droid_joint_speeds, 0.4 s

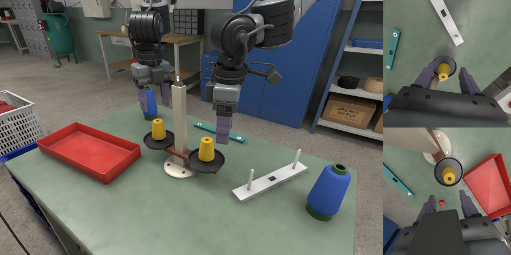R joints -1 -1 -26 80 10 -80 -45, 381 -80 911, 0 0 -100, 87 -48 0, 60. L joints 8 6 -16 73 -35 -77 -29, 432 156 911, 0 0 -100, 98 19 0, 60. Torso joints 709. Base. Camera 832 270 1171, -76 -38 -52, -45 90 -1

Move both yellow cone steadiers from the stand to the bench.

[0.35, -0.22, 0.05, -0.84, -0.07, 0.44, 0.07, 0.79, 0.27, -0.07, -0.47, -0.63, 0.38, 0.42, 0.01, 0.78, 0.000, 0.000, 0.000, 0.000]
